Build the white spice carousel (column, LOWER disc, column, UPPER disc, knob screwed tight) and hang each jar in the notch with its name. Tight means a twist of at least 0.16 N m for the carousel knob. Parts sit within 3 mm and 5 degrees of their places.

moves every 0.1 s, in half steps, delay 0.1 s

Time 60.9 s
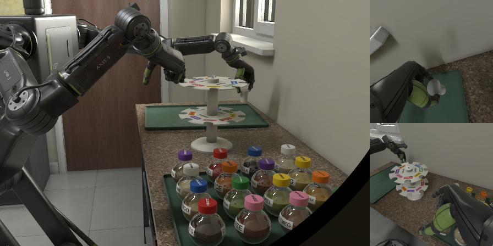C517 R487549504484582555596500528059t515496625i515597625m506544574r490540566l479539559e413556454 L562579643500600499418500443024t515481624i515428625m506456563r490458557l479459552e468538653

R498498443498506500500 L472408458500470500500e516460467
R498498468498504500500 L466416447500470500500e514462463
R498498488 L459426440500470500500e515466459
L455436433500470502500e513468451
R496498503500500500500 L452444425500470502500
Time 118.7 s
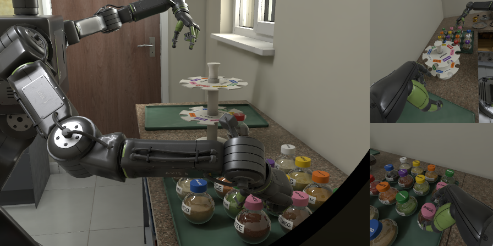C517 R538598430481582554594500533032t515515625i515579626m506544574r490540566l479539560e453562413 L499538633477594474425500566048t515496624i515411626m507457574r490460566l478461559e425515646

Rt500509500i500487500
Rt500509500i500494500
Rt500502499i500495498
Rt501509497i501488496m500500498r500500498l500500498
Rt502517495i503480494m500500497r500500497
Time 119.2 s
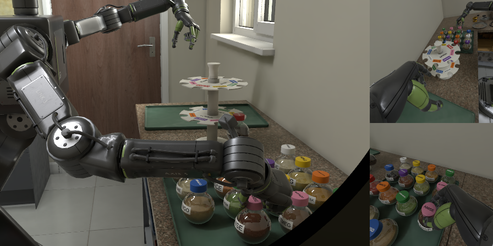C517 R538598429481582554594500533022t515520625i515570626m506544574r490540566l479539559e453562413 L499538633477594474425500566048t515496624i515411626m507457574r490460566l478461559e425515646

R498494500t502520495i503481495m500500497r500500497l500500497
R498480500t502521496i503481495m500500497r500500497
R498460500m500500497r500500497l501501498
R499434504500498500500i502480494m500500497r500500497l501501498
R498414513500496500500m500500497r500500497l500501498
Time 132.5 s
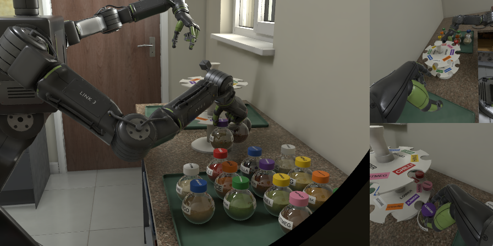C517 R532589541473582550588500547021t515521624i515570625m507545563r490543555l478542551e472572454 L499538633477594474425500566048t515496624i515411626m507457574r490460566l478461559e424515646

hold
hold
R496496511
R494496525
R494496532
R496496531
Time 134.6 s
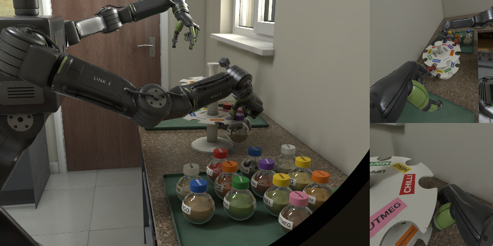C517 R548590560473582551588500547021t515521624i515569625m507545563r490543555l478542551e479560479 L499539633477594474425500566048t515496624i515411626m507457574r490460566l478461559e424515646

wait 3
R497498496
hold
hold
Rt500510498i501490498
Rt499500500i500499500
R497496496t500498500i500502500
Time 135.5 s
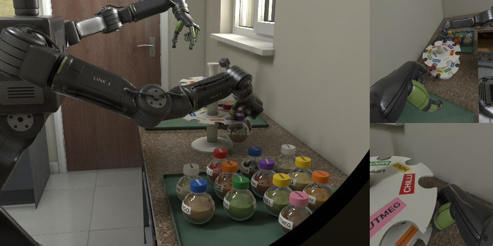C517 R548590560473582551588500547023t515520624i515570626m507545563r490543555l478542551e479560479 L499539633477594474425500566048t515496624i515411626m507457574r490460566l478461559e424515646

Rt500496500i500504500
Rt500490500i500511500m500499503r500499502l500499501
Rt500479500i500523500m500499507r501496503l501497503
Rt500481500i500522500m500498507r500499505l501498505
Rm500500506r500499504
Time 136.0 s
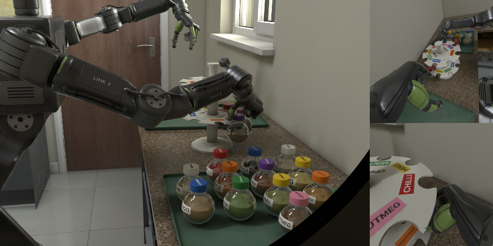C517 R548590560473582551588500547056t515499624i515596626m507543570r490541560l478539555e479560479 L499539633477594474425500566048t515496624i515411626m507457574r490460566l478461559e424515646

Rm500500504r500500506
Rm500500503l500500502
R502492491r500500504
R513484479l500500502
R523478459500504500500l501500502
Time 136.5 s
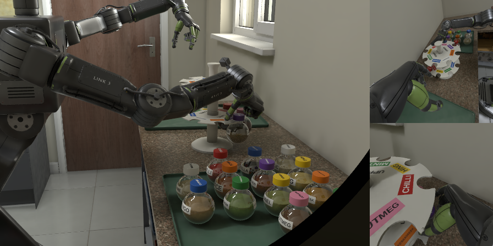C517 R549588558473582551588500547059t515496624i515598626m507543574r490540566l478539558e479559479 L499539633477594474425500566048t515496624i515411626m507457574r490460566l478461559e424515646

R531476433500512500500m500500501
R531482415500520500500l501500501
R529494403500526500500l500500501
R527500402500530500500e492514432
R527502402502530500500e490510435
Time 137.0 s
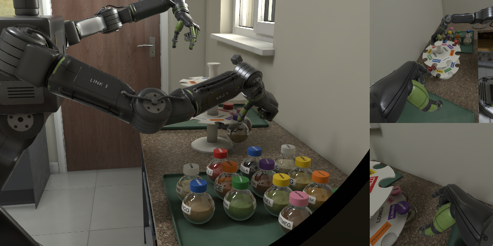C517 R559585536484582555596500529059t515496624i515598626m507543574r490541566l479539559e479561464 L499538633477594474425500566048t515496624i515411626m507457574r490460566l478461559e424515646

R527502402502530500500
R527502402500530500500
R527502402500532500500
R527500402500532500500
R527502402500530500500
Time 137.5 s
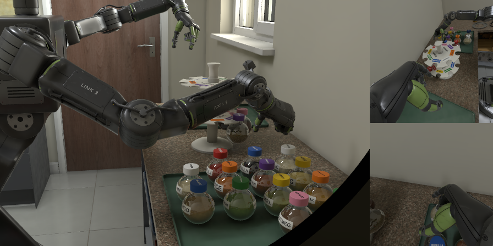C517 R567586509500582557600500500059t515496624i515598626m507543574r490541566l478539560e476564449 L499539633477594474425500566048t515496624i515411626m507457574r490460566l478461559e424515646

R527502402500530500500
R527502402500530500500
R527502402500530500500
R527502402500532500500
R527502404500532500500
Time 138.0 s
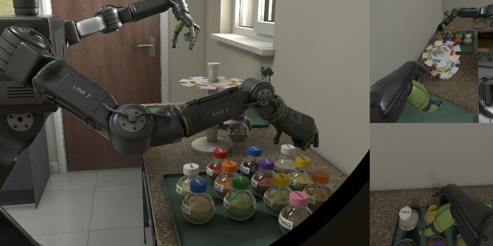C517 R577588480518582554595500468059t515496624i515598626m507543574r490541566l478539560e473563440 L499539633477594474425500566048t515496624i515411626m507457574r490460566l478461559e424515646

R527500404500530498500e500486480
R524500410500528498500
R519506427500522500500
R512514455500514500500
R504514479500508500500
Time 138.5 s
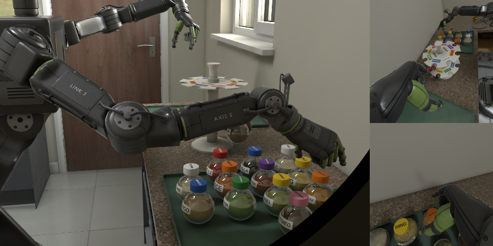C517 R583590462528582550587500450059t515496624i515598626m507543574r490541566l478539560e473561437 L499538633477594474425500566048t515496624i515411626m507457574r490460566l478461559e425515646

hold
hold
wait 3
R498498500
hold
hold
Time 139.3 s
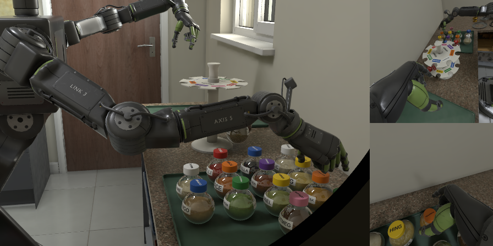C517 R583591461529582549586500449059t515496624i515598626m507543574r490541566l478539560e473561437 L499539633477594474425500566048t515496624i515411626m507457574r490460566l478461559e425515646

hold
R493512497t500513501i500489500
R491528494
R491534494t500512500i500491499
R495530497t500509499i500490499
R498518500t500508500i500489500
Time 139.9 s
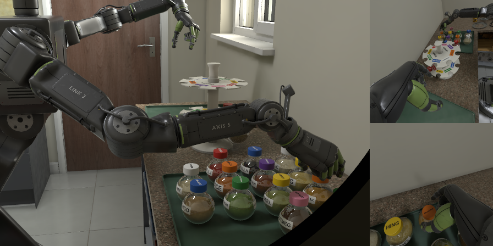C517 R582597460529582549586500449037t515511625i515584625m507543574r490541566l478539560e471564437 L499538633477594474425500566048t515496624i515411626m507457574r490460566l478461559e425515646

Rt500510500i500487500
Rt500509500i500488500
R496496499t500509500i500488500
Rt500499500i500499500
Rt501506498i501493498m500500499r500500499l500500499
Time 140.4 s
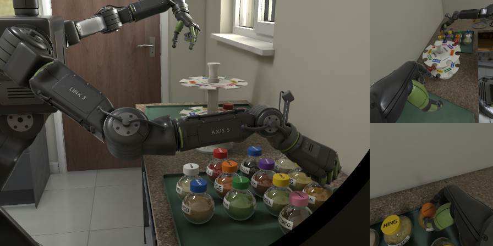C517 R582598460529582549586500449023t515519625i515571626m507543574r490541566l478539560e471564437 L499538633477594474425500566048t515496624i515411626m507457574r490460566l478461559e425515646

Rt501514496i502486496m500500497r500500497l501500497
Rt502520495i503482495
R498494500m500500497r500500497l501501497
R498478500500496498500t502520496i503480495m500500497r500500497
R498456498500490498500t501520496m500500497r500500497l500500498
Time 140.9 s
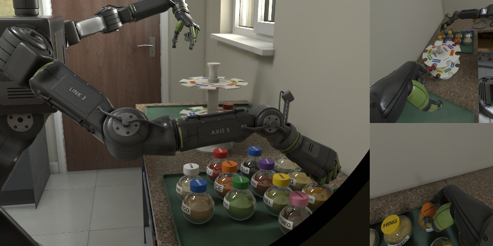C517 R582597461529582550587500450020t515521624i516570625m507543570r490540562l479540556e471564437 L499539633477594474425500566048t515496624i515411626m507457574r490460566l478461559e425515646

R496430501500484500500m500500497r500500497l500500498
R491412508500478502500
R478406526500472500500t502520495i502480494m500500497r500501497l500501498
R467416545500470500500
R457438563500470500500m500500497r500501498l500501498
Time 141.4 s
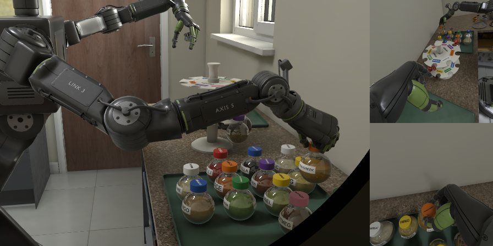C517 R578576466518582555595499470020t515521624i516569626m507543566r490541558l478541553e473557434 L499538633477594474425500566048t515496624i515411626m507457574r490460566l478461559e424515646

R447460575500470500500e499498496
R442480582500472502500e495506497
R440492584500474502500t503520495m500501499r499501499l500501499
R441498586502476500500
R441498586502476500500
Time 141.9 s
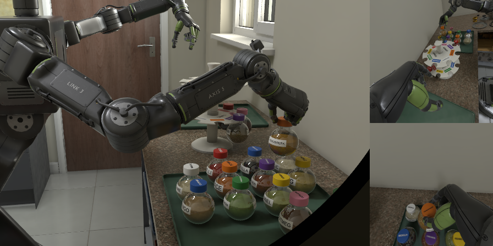C517 R561570492502582557600499498021t516521624i515569625m507544563r490542556l478542551e472559433 L499539633477594474425500566048t515496624i515411626m507457574r490460566l478461559e425515646

R441498586500476502500
R441496586500476502500
R442498584502476500500
R440500584502476500500
R440500584500476500500
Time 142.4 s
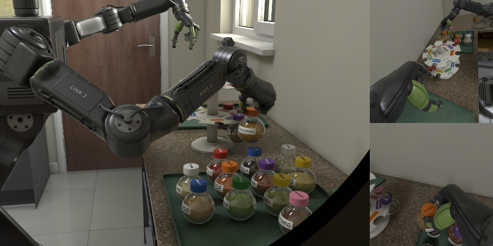C517 R546571513490582556598500518021t516521624i515569625m507544563r490542556l478542551e472564439 L499539633477594474425500566048t515496624i515411626m507457574r490460566l478461559e425515646

R442504586500474500500
R448520583500472500500
R455538575500472500500
R470560558500476500500
R485572541502480500500
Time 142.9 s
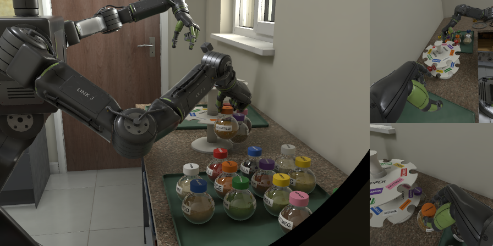C517 R533582536476582551590500543021t516521624i515569625m507544563r490542556l478542551e473569449 L499539634477594474425500566048t515496624i515411626m507457574r490460566l478461559e425515646

R493558530502486500500
R494532525500494500500
R497510515
R496500503500500500500
hold
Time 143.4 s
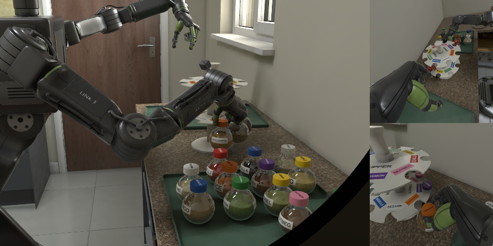C517 R532589541473582550588500547021t516521624i515569625m507544563r490542556l478542551e472572453 L499539633477594474425500566048t515496624i515411626m507457574r490460566l478461559e425515646

R499496496
R500496500
R498494513
R494494525e509490517
R494494532
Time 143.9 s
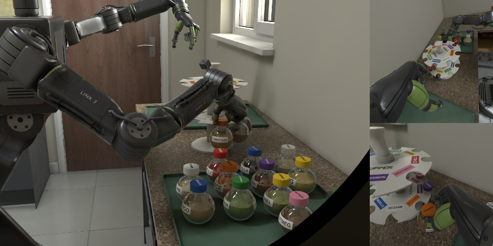C517 R532588544473582550588500547021t516521624i515569625m507544563r490542556l478542551e473571455 L499539633477594474425500566048t515496624i515411626m507457574r490460566l478461559e425515646

R495496529
R503498526
R515496524
R535496522
R551496523
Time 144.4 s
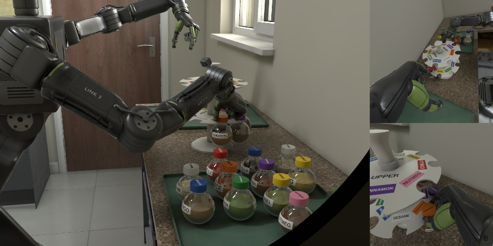C517 R537588552473582550588500547021t516521624i515569625m507544563r490542556l478542551e475568463 L499538633477594474425500566048t515496624i515411626m507457574r490460566l478461559e425515646

R556496530
R551496535500500498500t500520495m500501499r500501500
R538496532
R522496522
R508498509
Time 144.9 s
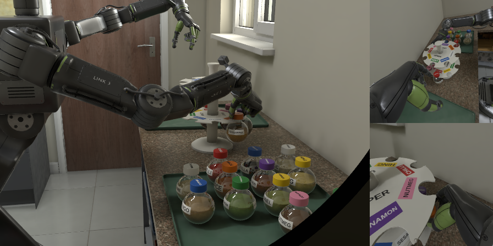C517 R548588561473582550588500548021t515521624i515569625m507545562r490543556l478542551e480559478 L499539634477594474425500566048t515496624i515411626m507457574r490460566l478461559e424515646

R498500498
R497502494
R497502496
hold
hold
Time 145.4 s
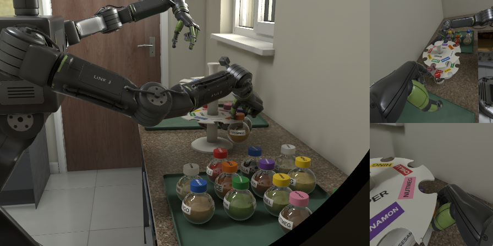C517 R548589560473582550588500547021t515521624i515569625m507545562r490543556l478542551e479559479 L499538633477594474425500566048t515496624i515411626m507457574r490460566l478461559e424515646

R497498496
hold
hold
Rt503520496
hold
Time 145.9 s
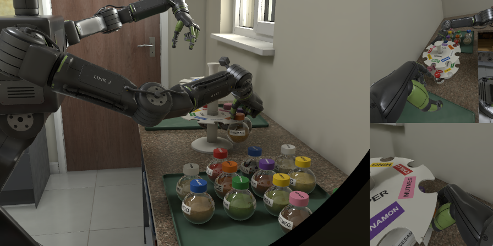C517 R548589560473582550588500547021t516521624i515569625m507545562r490543556l478542551e479559479 L499539633477594474425500566048t515496624i515411626m507457574r490460566l478461559e424515646

R497498496
hold
R497496496
R497496496
hold
Rt500510498i501490497
Rt501500500i500499500
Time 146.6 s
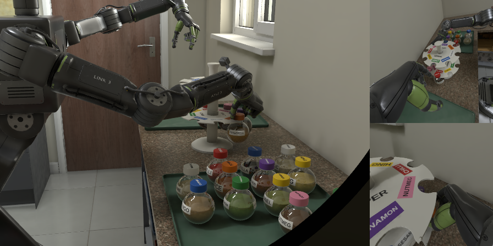C517 R548589560473582550588500547021t516521625i515569625m507545562r490543556l478542551e479559478 L499539633477594474425500566048t515496624i515411626m507457574r490460566l478461559e424515646

R497496496t500498500i500502500
Rt500496500i500504500
Rt499491500i500511500m500499503r500499502l500499501
Rt499480500i500522500m500499506r500500504l501497503
Rt499480500i500522500r500499504l500499504
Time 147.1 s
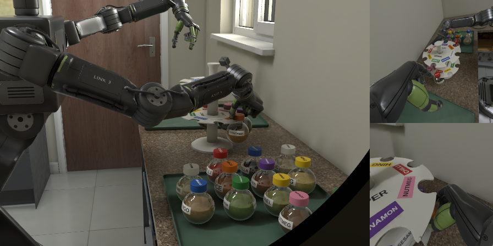C517 R548589560473582550588500547034t516513625i515579626m507545564r490542557l478541551e479559478 L499539633477594474425500566048t515496624i515411626m507457574r490460566l478461559e424515646

Rm500500506l500499503
Rt500495499m500500506r500497504l501499505
Rm499499505r500498504
R502492491l501500504
R511484482m500500501r500500502
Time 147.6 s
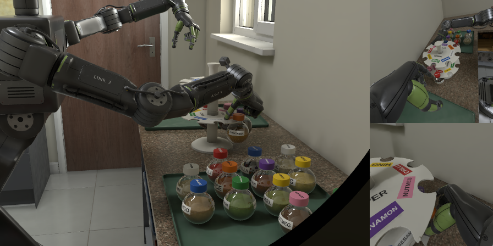C517 R548589560473582550588500547059t515496624i515597626m506543573r490540564l479539558e480559478 L499539633477594474425500566048t515496624i515411626m507457574r490460566l478461559e424515646

R509478462r500500502
R499478437
R483486418
R463494411
R450502414
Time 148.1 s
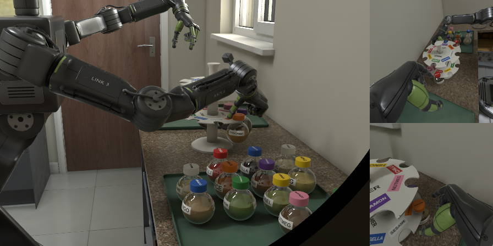C517 R548585545474582550588499547060t515496624i515597626m506544574r490540566l479539560e478563463 L499539633477594474425500566048t515496624i515411626m507457574r490460566l478461559e424515646

R448504414500498502500
R448504414e466522415
R448504414e462516413
R450504414
R449504412
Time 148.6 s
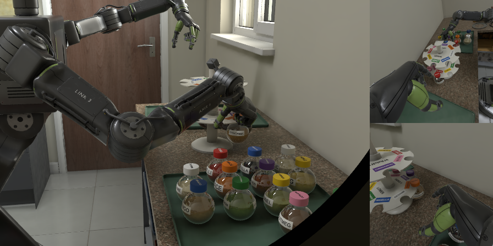C517 R534586522474583550588499548060t515496624i515597626m506544574r490540566l479539560e468570438 L499539633477594474425500566048t515496624i515411626m507457574r490460566l478461559e424515646

R449504412502498502500
R450504414
R450504414
R449504412
R449504412
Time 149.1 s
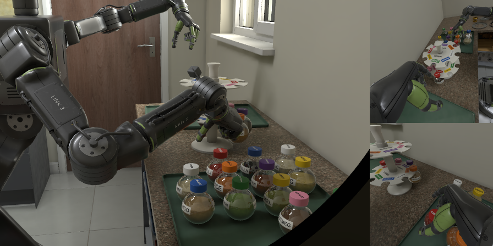C517 R520587498473582550588499548060t515496624i515597626m506544574r490540566l479539560e452570417 L499538633477594474425500566048t515496624i515411626m507457574r490460566l478461559e425515646

R448504414
R450504416500498502500
R453504419
R462508436
R477516462500500502500
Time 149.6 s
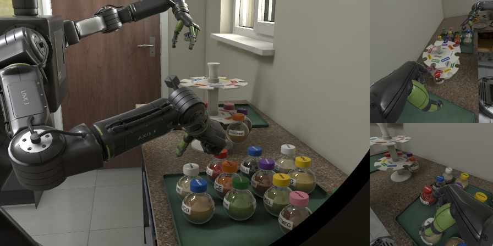C517 R507588475473582550587499549060t515496624i515597626m506544574r490540566l479539560e434561401 L499538633477594474425500566048t515496624i515411626m507457574r490460566l478461559e425515646

R489516482
hold
hold
hold
hold
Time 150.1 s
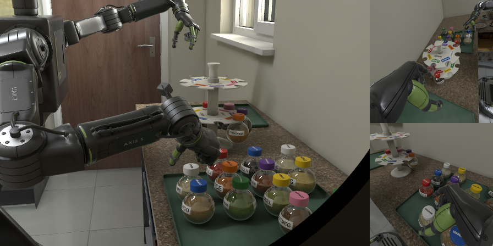C517 R505591472472582550587500549060t515496624i515597626m506544574r490540566l479539560e432561400 L499539633477594474425500566048t515496624i515411626m507457574r490460566l478461559e425515645

hold
hold
R498500502
hold
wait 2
R498512500t500513500i500489500
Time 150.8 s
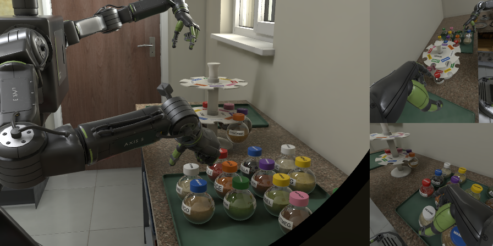C517 R505591472472582550587500549060t515496624i515597626m506544574r490540566l479539560e432561400 L499538633477594474425500566048t515496624i515411626m507457574r490460566l478461559e425515645

R500526502
R500530502t500513500i500490500
R502526502t500512500i500489500
R500516502t500512500i500489500
Rt500510500i500489500
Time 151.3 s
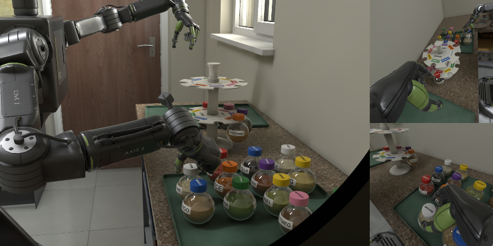C517 R506598473472582550587500549030t515516624i515578626m506544574r490540566l479539560e432564402 L499538633477594474425500566048t515496624i515411626m507457574r490460566l478461559e425515645

Rt500509500i500487500
Rt499508500i500488500
Rt500500499i500496499
Rt501509498i502490497m500500498r500501498l500500498
Rt502517496i503483495m500500497r500500497
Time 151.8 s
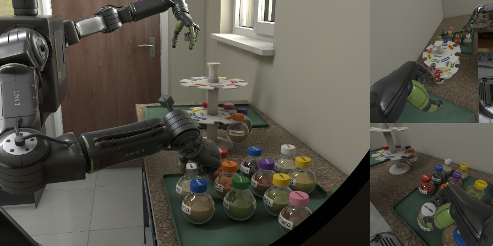C517 R506598473472582550587500549022t515519624i515570626m507544574r490540566l479539559e432564402 L499538633477594474425500566048t515496624i515411626m507457574r490460566l478461559e425515645

Rt502521495i503482494m500500497r500500497l501500497
R498494498t502522495i502480495m500500497r500500497
R498478498m500500497r500500497l501501497
R498456500m500500497r500500497
R501428506i503480494m500500497r500500497l500500498
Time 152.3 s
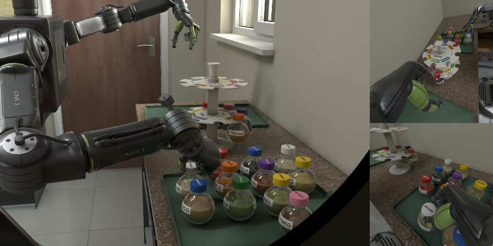C517 R506595473472582550587500549021t515521624i515570626m507544569r490540561l479540555e433563401 L499538633477594474425500566048t515496624i515411626m507457574r490460566l478461559e425515645

R506408513m500500497r500501497l500500498
R516408532
R524418553m500500497r500501498l500501498
R532438575
R539458589500502498500
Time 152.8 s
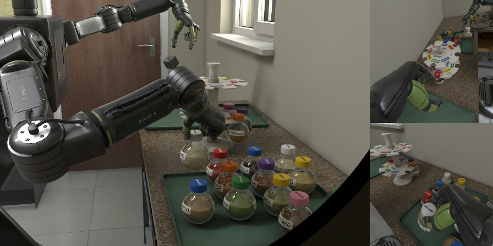C517 R511572484472582550587500549021t515521624i515569626m507544564r490541557l478541552e447561407 L499538633477594474425500566048t515496624i515411626m507457574r490460566l478461559e425515645

R542478594t502521495m500501499r500501499l500501499
R540490596
R540494596
R542496596r499502499
R542500596
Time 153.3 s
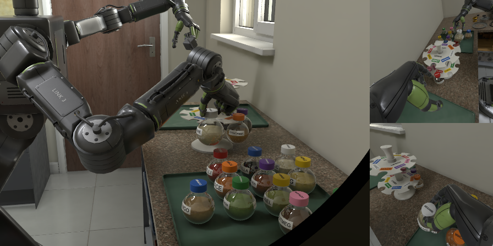C517 R522570508472582550588500548021t515521624i515569626m507545563r490542556l478542551e466564428 L499539633477594474425500566048t515496624i515411626m507457574r490460566l478461559e425515646

R540506594
R535520589
R529536582
R515560562
R502576542
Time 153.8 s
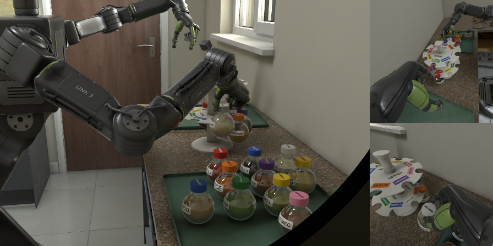C517 R532576533472582550588500548021t515521624i515569626m507545563r490543556l478542551e474566449 L499539634477594474425500566048t515496624i515411626m507457574r490460566l478461559e424515646

R495562529
R494534525
R497512515500502498500
hold
hold
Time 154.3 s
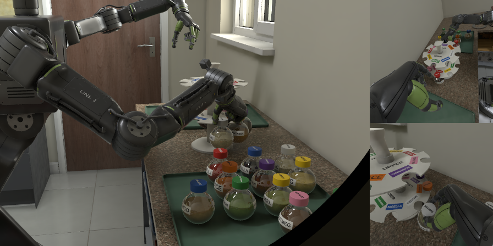C517 R532588541473582550588500547021t515521624i515569626m507545563r490543556l478542551e472571453 L499538633477594474425500566048t515496624i515411626m507457574r490460566l478461559e424515646

R497498496
hold
hold
R497496496
R499496494
